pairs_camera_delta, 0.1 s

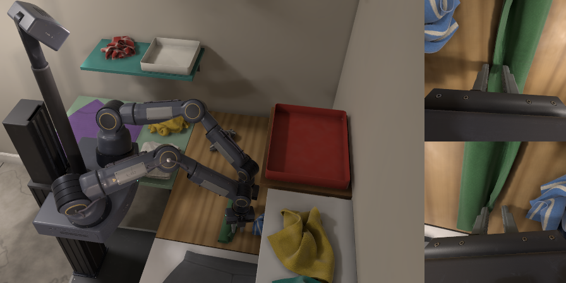R 104 357 1608, -4 72 69, 99 -7 12, 24. L 132 269 1698, -3 70 71, -97 -18 13, 24. Base. Camera 2154, -2 -71 -70

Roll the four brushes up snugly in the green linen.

R: position x=+1 y=-6 z=-5 rotation rx=-0.1 ry=+2.5 rz=+1.0 grip=+6 | L: position x=+0 y=-5 z=-6 rotation rx=-0.5 ry=+0.5 rz=-0.5 grip=+6 | base forward=+0 left=+0 turn_left=+0.0
